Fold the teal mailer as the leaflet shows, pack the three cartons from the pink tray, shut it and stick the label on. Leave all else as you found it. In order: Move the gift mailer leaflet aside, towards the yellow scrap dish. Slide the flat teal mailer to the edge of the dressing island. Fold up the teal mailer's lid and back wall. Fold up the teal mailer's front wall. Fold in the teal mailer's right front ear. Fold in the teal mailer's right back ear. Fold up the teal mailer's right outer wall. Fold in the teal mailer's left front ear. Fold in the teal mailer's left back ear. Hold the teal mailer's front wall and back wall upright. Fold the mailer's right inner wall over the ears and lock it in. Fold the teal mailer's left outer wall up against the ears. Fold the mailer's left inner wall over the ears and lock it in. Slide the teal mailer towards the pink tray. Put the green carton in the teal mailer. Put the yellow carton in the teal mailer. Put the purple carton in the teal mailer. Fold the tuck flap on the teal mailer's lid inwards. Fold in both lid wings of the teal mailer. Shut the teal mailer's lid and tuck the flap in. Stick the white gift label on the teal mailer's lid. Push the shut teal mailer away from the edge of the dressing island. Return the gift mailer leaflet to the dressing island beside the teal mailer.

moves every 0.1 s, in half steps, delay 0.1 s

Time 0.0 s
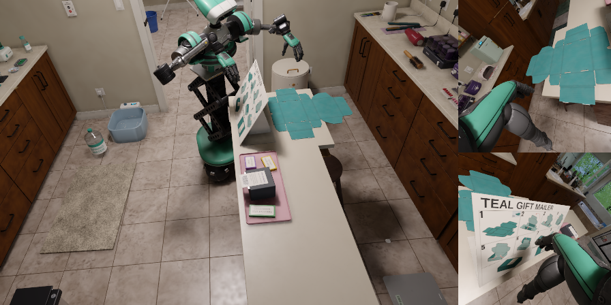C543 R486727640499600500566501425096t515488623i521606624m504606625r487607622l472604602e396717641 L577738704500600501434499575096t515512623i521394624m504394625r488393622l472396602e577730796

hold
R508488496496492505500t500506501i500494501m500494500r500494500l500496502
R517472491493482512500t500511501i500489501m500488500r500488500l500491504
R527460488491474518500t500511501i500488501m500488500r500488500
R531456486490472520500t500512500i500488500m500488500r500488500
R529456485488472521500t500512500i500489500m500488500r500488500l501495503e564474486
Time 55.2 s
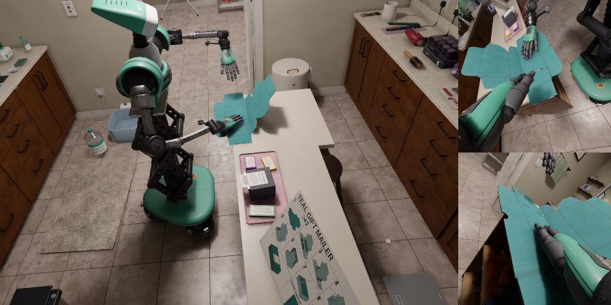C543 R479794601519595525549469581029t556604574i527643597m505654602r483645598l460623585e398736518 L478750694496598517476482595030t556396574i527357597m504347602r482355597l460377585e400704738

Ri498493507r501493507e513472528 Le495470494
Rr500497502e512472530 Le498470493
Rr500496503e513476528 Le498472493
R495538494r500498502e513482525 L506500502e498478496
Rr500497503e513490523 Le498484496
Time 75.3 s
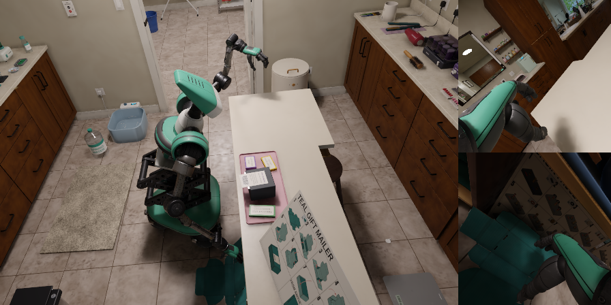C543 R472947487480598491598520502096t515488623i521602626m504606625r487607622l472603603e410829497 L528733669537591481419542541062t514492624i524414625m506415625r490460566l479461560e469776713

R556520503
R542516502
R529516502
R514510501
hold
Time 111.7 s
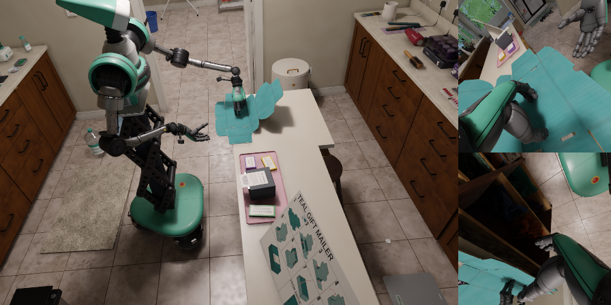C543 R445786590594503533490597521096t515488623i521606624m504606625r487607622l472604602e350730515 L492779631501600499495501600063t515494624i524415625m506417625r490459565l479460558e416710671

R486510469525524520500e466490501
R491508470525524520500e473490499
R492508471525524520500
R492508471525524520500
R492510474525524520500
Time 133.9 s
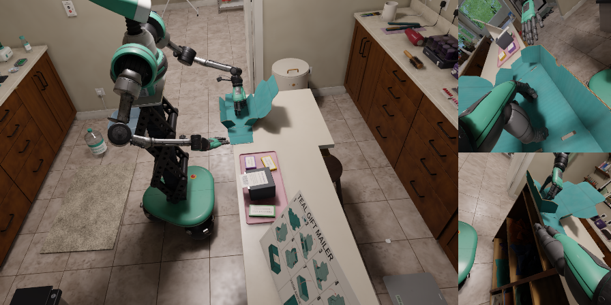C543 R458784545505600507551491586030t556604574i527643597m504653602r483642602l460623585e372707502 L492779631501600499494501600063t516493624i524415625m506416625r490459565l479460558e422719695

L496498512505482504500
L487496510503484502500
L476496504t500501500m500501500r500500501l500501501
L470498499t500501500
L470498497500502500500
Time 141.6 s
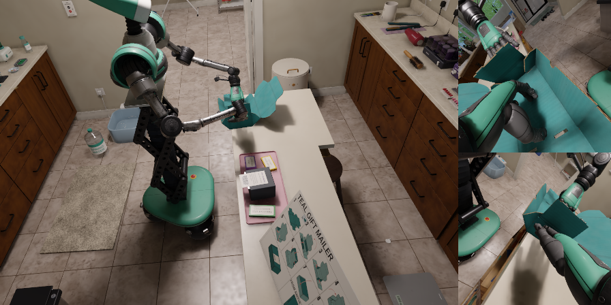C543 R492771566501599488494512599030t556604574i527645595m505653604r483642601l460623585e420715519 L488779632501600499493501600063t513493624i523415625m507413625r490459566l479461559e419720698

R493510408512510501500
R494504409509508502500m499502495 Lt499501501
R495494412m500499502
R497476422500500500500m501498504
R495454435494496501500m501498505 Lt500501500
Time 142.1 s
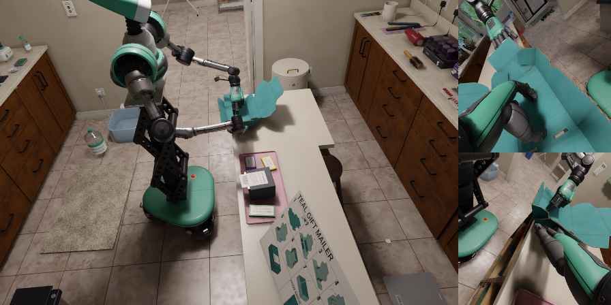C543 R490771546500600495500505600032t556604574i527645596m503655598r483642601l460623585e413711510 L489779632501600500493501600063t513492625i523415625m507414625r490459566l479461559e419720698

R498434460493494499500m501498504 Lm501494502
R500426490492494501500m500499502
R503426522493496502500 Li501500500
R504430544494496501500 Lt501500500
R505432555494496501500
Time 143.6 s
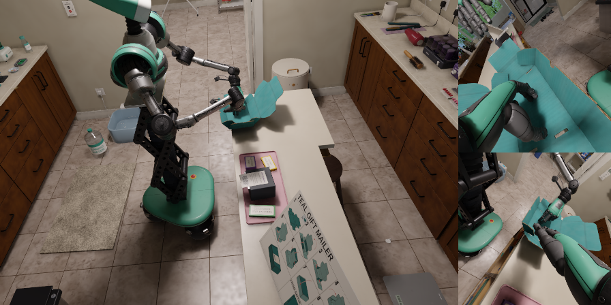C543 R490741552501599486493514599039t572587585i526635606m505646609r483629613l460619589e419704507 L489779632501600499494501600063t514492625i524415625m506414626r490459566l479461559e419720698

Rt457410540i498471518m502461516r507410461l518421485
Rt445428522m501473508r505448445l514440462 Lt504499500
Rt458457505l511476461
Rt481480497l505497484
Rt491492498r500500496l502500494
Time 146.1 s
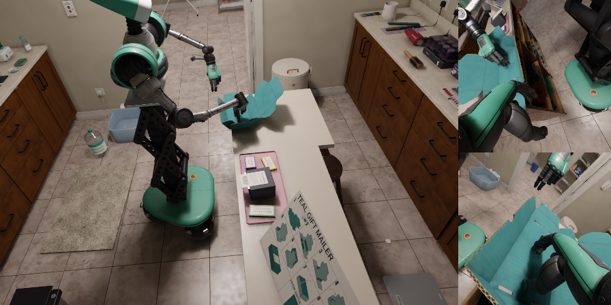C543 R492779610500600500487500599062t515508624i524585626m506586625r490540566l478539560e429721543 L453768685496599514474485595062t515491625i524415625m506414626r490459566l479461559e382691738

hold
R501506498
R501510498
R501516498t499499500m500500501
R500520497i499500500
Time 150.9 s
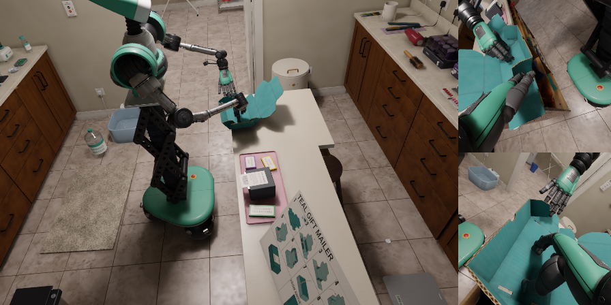C543 R492779610500600500488500599062t516507624i524586625m506583625r490541564l478540558e430721543 L473773683496598520479480596030t556396575i527357596m504347602r482354596l460377585e398708726

L526498571
L543500556502496501500
L572504531506490502500
Rl501500501 L595508511510486503500
L605506505510484503500
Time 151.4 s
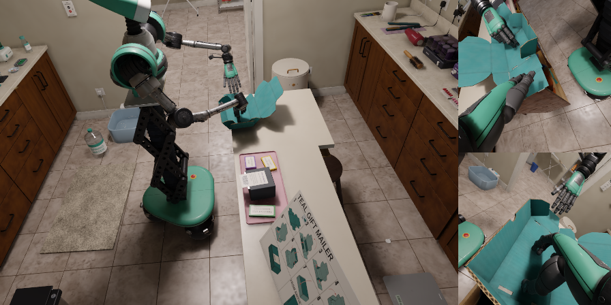C543 R492779610500600500488500599062t516507624i524586625m506583625r490541564l478540558e430721543 L484773695494597522475477594030t556396575i526356597m505347602r482355597l460377585e407709721

L602510499506486502500i500500499
L596518491498492499500
L578522472495500496500i501500500
L551520448494506495500
L513514441494508495500i500500501
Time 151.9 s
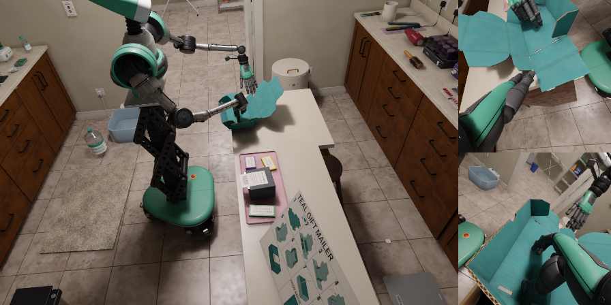C543 R492779610500600500487500599062t516507624i524586625m506583625r490541565l479540559e430721543 L508777690492597521470477593030t556396575i527356597m505347602r482355597l460377585e427708706

L468508460i500500499
L445504480497504498500i500501500
L449502491494506498500i500503503
L461494492493508499500i501498497
L465484490497510500500i502496494
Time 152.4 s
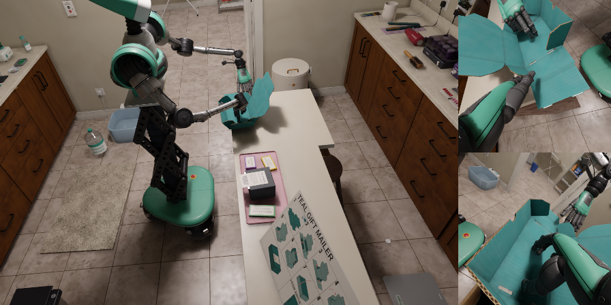C543 R492779610500600500488500599062t516507624i524586625m506583625r490541565l479540559e430721543 L497777683496598517474482595027t556396575i525361603m505347602r482355597l460377585e416712712

L464482485499510502500i502495492
L463490476499510502500i502495493
L470498464499510502500i502496493
L485502451500510500500i501497494
L503502441499508502500i500500499
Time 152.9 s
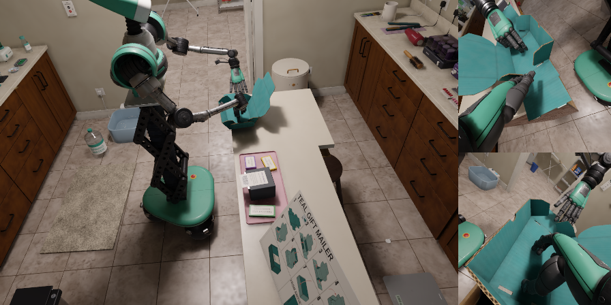C543 R492779610500600500488500599062t516507624i524586625m506583625r490541565l479540559e430721543 L489775677497599517482483597029t556396575i527358598m504347603r482355597l460377585e411713715

L517500439
L511500470
L490498525500496500500i500500499m500498498
L473494568500492500500i500496495m500499500
L466488583500486500500i500496495e449474556
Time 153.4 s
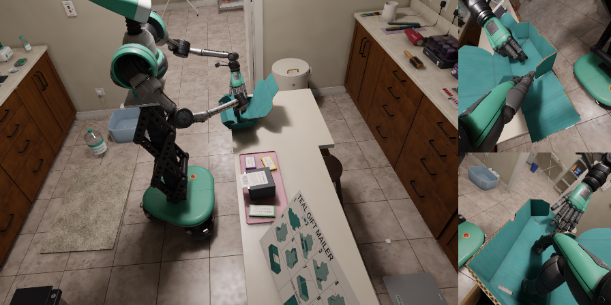C543 R492779610500600500487500599062t516508624i524586625m506584625r490541565l479540559e430721543 L487774675497599517481483597028t556396575i526361602m505346601r482355598l460377585e409714716

L468480577497480500500
L473474568497472500500m500500499
L476472557497470500500m500501500
L479470552497470500500
L485476542497476500500
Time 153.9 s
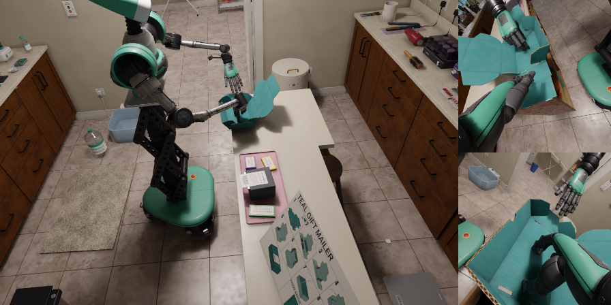C543 R492779610500600500488500599062t516507624i524586625m506583625r490541565l479540559e430721543 L479767692494599513460485590028t556396575i526360601m505347602r482355598l460377585e396706728

L494488521
hold
hold
L506502499500500500500
hold
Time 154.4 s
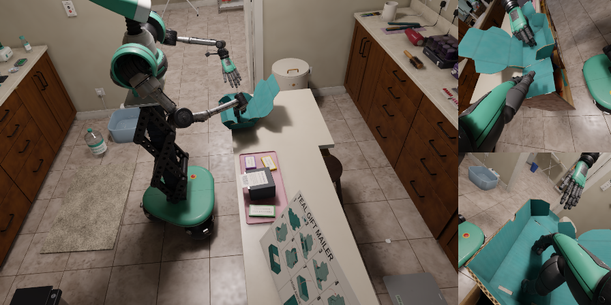C543 R492779610500600500488500599062t516507624i524586625m506583625r490541565l479540559e430721543 L478765694494599512455486588028t556396575i526360601m505347602r482355598l460377585e393704730

hold
Lt504502500i500498497
Lt523521509i499498498m500503503r500501501
Lt529553525i497505502m499510505r502503503l502500500
Lt509586538i496507504m499516506r503506504l505499500
Lt466602532i496510506m499515503r504511505l508498499
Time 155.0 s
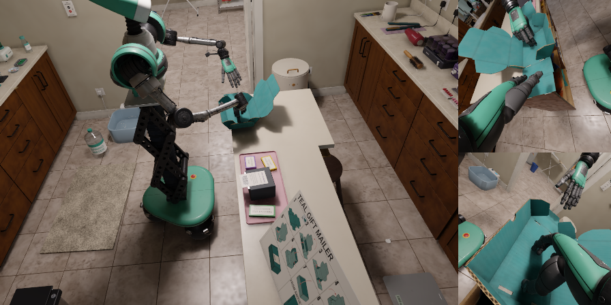C543 R492779610500600500488500599062t516507624i524586625m506583625r490541565l479540559e430721543 L478765694494599512455486588055t582428591i524362603m504354607r483357599l461377585e393704730

Lt435590510m500512500r503507503l507498498
Lt443556495
Lt468528488r501503501
Lt489510493
Lt498504495l501500500
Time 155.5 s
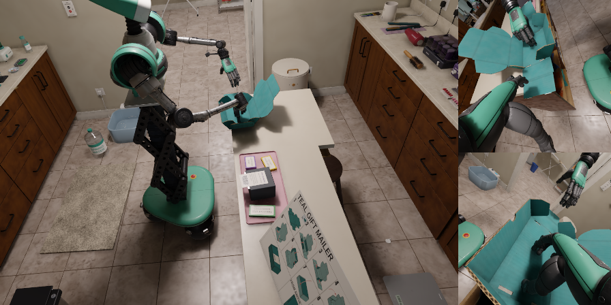C543 R492779610500600500488500599062t516507624i524586625m506583625r490541565l479540559e430721543 L478765694494599512455486588096t518535610i521370607m504370608r487368604l468375583e393704730

Lt498501498
L508504493495494504500t499500499
L516506482485482509500
L522510474479474511500
L524510473479474511500
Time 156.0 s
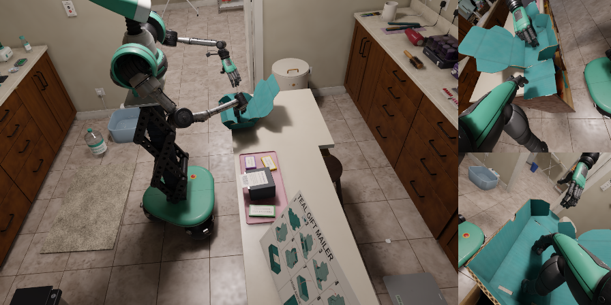C543 R492779610500600500488500599062t516507624i524586625m506583625r490541565l479540559e430721543 L480766691488599503446491584096t515536606i521370607m504370608r487369605l469375583e395706728

L524510473479474511500
L524510473477472510500
L524512473476472512500
L521512473477474513500
L524510473479474511500
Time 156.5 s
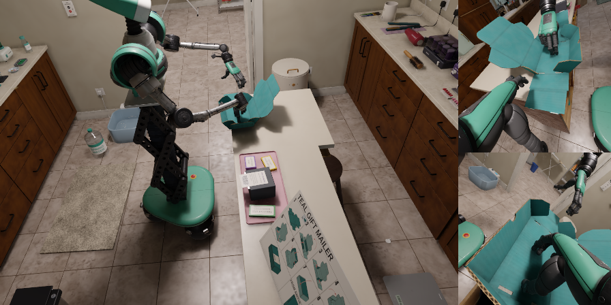C543 R492779610500600500488500599062t516507624i524586625m506583625r490541565l479540559e430721543 L485769683480596479428500570096t515536606i521370607m504370608r487369605l469375583e398712722

L524510473477472510500
L521512473477472510500
L521514473477474513500
L521512473477474513500
L522512472479472511500
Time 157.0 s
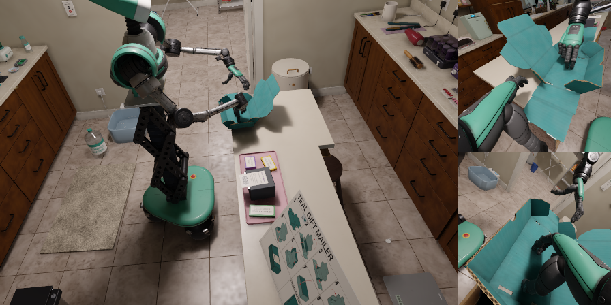C543 R492779610500600500488500599062t516507624i524586625m506583625r490541565l479540559e430721543 L489771675478587455413504550096t515536606i521370607m504370608r487369605l469375583e399717717

L519512472479472511500
L519514472477472510500
L521514473477474510500
L521514473479474511500
L521512473477472513500
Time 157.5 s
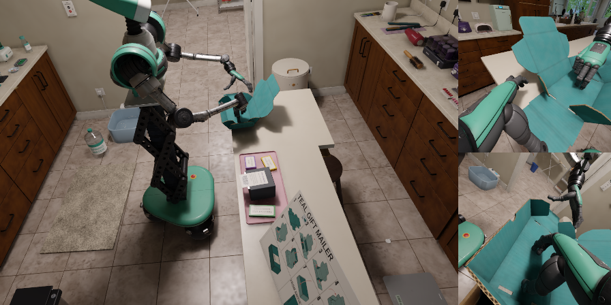C543 R492779610500600500488500599062t516507624i524586625m506583625r490541565l479540559e430721543 L494773667484574434404503527096t515536606i521370607m504370608r487369605l469375583e398722711

L519514469477472513500
L515514464484482508500
L512516456492494501500
L511514447498502496500
L509514443501506496500
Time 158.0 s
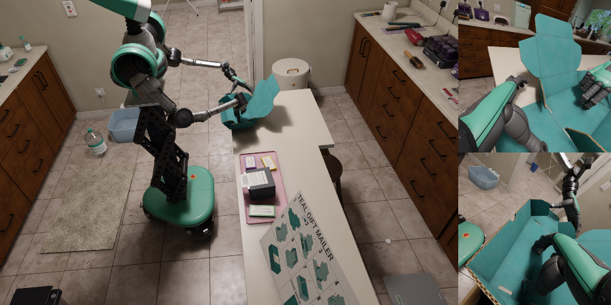C543 R492779610500600500488500599062t516507624i524586625m506583625r490541565l479540559e430721543 L497776658489564424401500514096t515536606i521370607m504370608r487369605l469375583e398726704

L493514457501502493500
L469516471500494487500
L452516483499490484500
L447514484499490482500e423510501
L459512481498484486500i501502501e431508494
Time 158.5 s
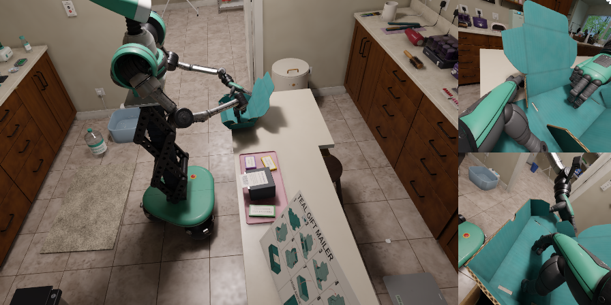C543 R492779610500600500487500599062t516507624i524586625m506583625r490541565l479540559e430721543 L490779649500565424401512510096t515536606i520367605m504370608r487369605l469375583e387729702

L478510476499474492500i501504502
L492508474496468495500i501506504
L496508472495466496500i501508505
L497498478496476505500i501509506
L501482486496490518500i501509507
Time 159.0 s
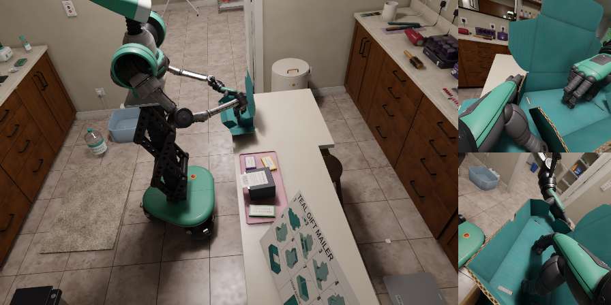C543 R492779610500600500487500599063t515507624i525586625m507583625r490541565l479540559e430721543 L488779644522563425402516485096t513537606i521367604m504370608r487369605l469375583e376732697

L505472491495498529500i501509507
L506468495496498535500t505500501i502509507
L506474495498498526500t506500501
L505486494500500513500t507500501i503507505
Lt508500500
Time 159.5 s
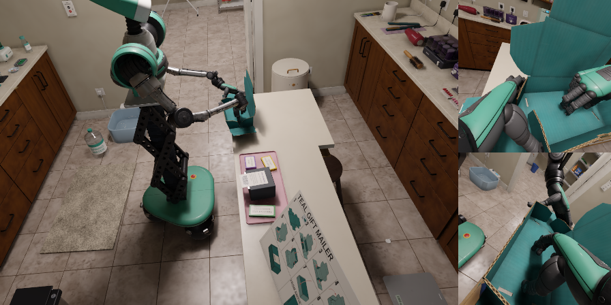C543 R492779610500600500487500599063t516506624i525585625m507583625r490541565l479540559e430721543 L487774644510564424402495483096t511536606i519371608m504370608r487369605l469375583e377733695

Lt509500500i504505503
Li504505504m500501501r500501501l500500501
Lt504494506i502501501m500506506r500507506l502505506
Lt503490509i502500500m500508507r500506505l502506507
Lt503496504i502502501m500500499l501503504
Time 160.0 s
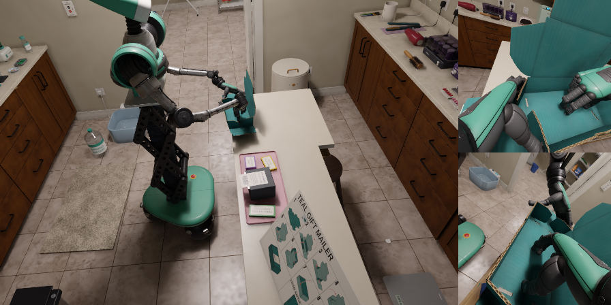C543 R492779610500600500487500599063t515506624i525585625m507583625r490541565l479540559e430721543 L487774644509564424401495484096t511533609i520370607m503374612r487375609l471381590e377732695

Lt504496502i501504503m500498497
Lt504496502i501505503m501499497
Lt504494504i501506505m500501501r500502501l500501500
Ll501501501
Li501506504r500502502
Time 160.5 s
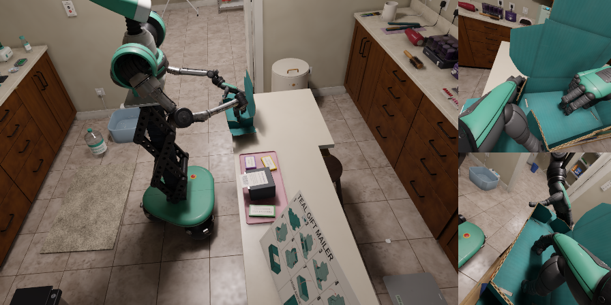C543 R492779610500600500487500599063t515506624i525585625m507583625r490541565l479540559e430721543 L487773644509564424401495484096t511532610i519371608m504373610r488376610l471381590e377732695

Lt504495503i502507504m500502501r500502502l501501501
hold
hold
hold
Lt504496503i501506504l498501502
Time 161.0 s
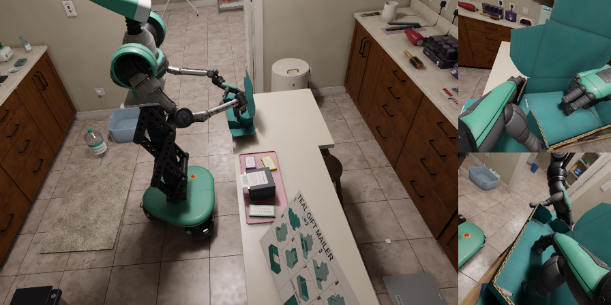C543 R492779610500600500487500599063t515506624i525585625m507583625r490541565l479540559e430721543 L487773644509564424401495484096t511530611i519372608m504374611r488378612l471382591e377732695

hold
Ll498502502
Ll498503503
Ll498503503
hold
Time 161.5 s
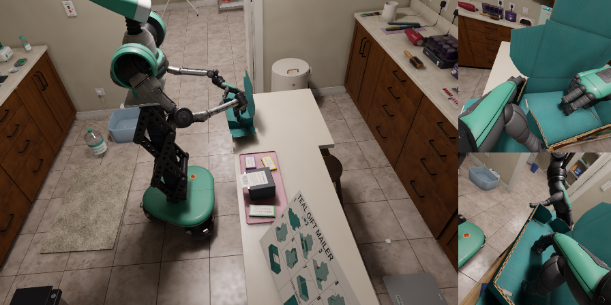C543 R492779610500600500487500599063t515506624i525585625m507583625r490541565l479540559e430721543 L487773644509564424401495484096t511530611i519372608m504374611r488378612l468385595e377732695

Ll498504503
Li502507504l499504503
Ll500504503
hold
hold
hold
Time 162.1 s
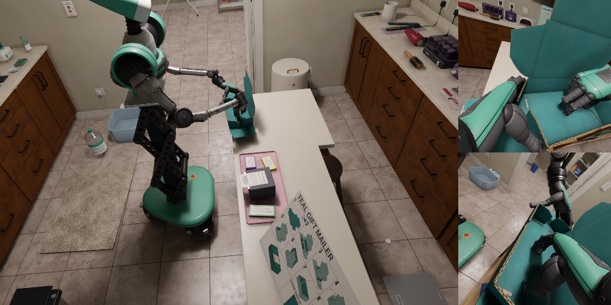C543 R492779610500600500487500599063t515506624i525585625m507583625r490541565l479540559e430721543 L487773644509564424401495484096t511530611i519373609m504374611r488378612l467391599e377732695

L503504490
L503510490
L503514490
L502516491
Li500504502l499502502
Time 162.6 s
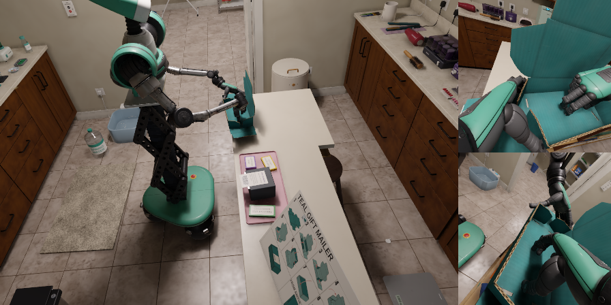C543 R492779610500600500487500599063t515506624i524585625m506583625r490541565l479540559e430721543 L487774644510564424401496483096t514530611i521373609m504375611r488378612l469391599e377732695

Li500504503
L503512490t501496502i499505503
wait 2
R501516496 Lt501495503l498501500
R501508496
R502494497
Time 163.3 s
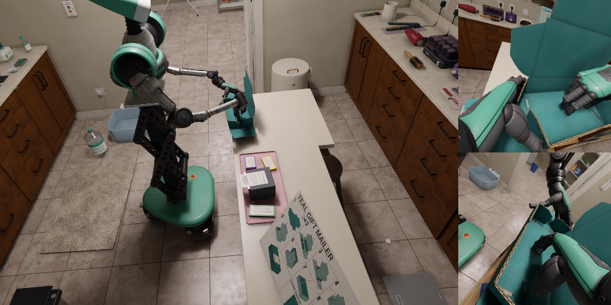C543 R492779610500600500487500599062t515507624i524585625m506583625r490541565l479540559e430721543 L488774644510565424401496484096t514531610i521373609m504375611r488378612l470392600e377733695

R502476497 L500512490
R499440494499498502500t500499500m500502500r500499501l500500501 L501512493l497502501
R498412486497494500500 L498510496t500499501
R500406464500494500500m500501500 Ll496501501
R505418438 Lt501500500l495500500
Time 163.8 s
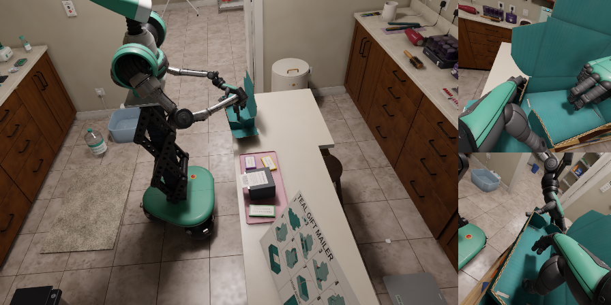C543 R492764607500600499485501599063t515508624i523585625m506586625r491540565l479539560e431718537 L488775643511565425401497483096t514528613i521374609m504375611r488378612l473395602e377733694

R509436416503500502500 L498510496l496499499
R512452406503500502500
R515480400503500502500
R516506398
R515522395500502503500 L500512497
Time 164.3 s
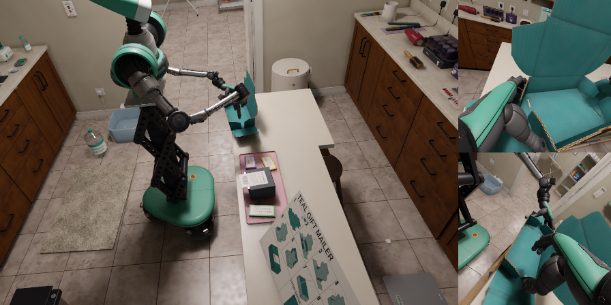C543 R495755583499600502485498599063t515508624i523585625m506586625r491540566l479539560e428714525 L488775643511565425402497483096t514529612i521374609m504375611r488378612l473395601e377733694

R515526395500504500500
R515530395
R517530397 L498510496
R517530397499502502500
R515528405
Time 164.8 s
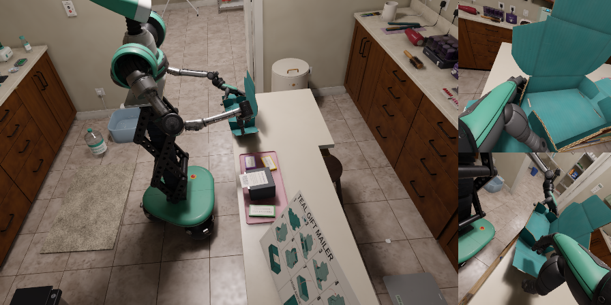C543 R498761559499600502487498599063t515508624i523585625m506586625r491540566l479539560e425711518 L488775643511565425402497483096t514529612i521374609m504375611r488378612l474395601e377733694

R509518439 L498512496
hold
R501500498
R502500501
Ri500501500
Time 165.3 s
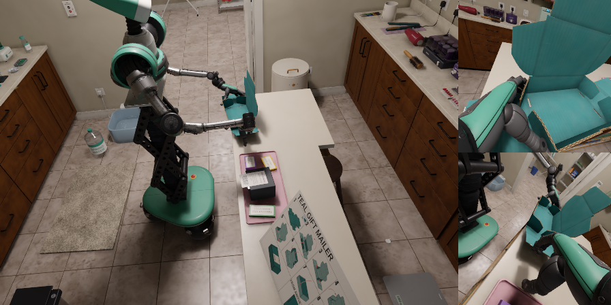C543 R499764548499600502487498599063t515508624i523585625m506586625r491540566l479539560e425709517 L488775643511565425402497483096t515529612i521374609m504375611r488378612l474395601e377733694

Rt516508501i501510499m500504501r500500502
Rt543532494i502528494m500518501r499500516l500499506
Rt555556478i503545482m499542494r496526548l497506528
Rt538571460i502542478m498552485r493577547l487541543
Rt500568455m498542482r493598517l477574524
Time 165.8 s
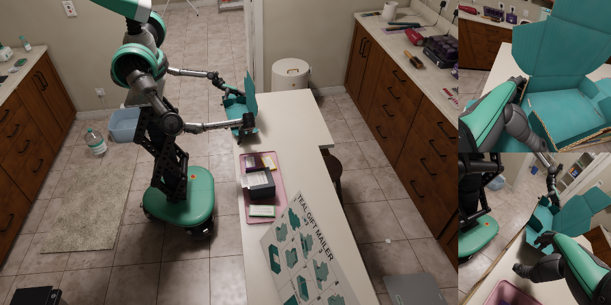C543 R499764548499600502487498599054t573558605i526629611m505626621r487564614l476546590e425709517 L488775643511565425402497483096t515529612i521374609m504375611r488378612l474395601e377733694

Rt486544470i500511491m499522486r496576488l483572500
Rt485521485i500507493m500510491l496546482
Rt493507495i500505494m500507492r500510491l500515490
R503508500t495503499r500506494l501507494
R513544500504498501500t497502499m500503497
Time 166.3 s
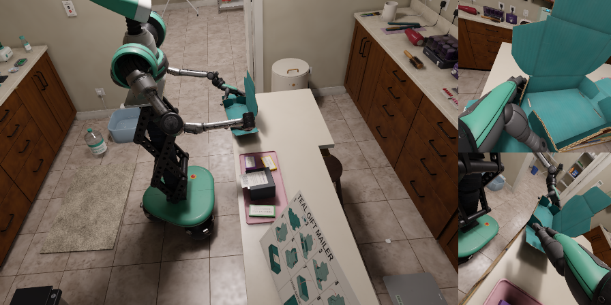C543 R499764548499600502487498599029t558603574i526643598m504651604r483641601l459621588e426709517 L488775643511565425402497483096t515529612i521374609m504375611r488378612l474394601e377733694

R522582504507494501500t499500501r500503497
R522598520508492499500t501499500
R516590541508492499500t501500500
R503562571t499500500
R490532594
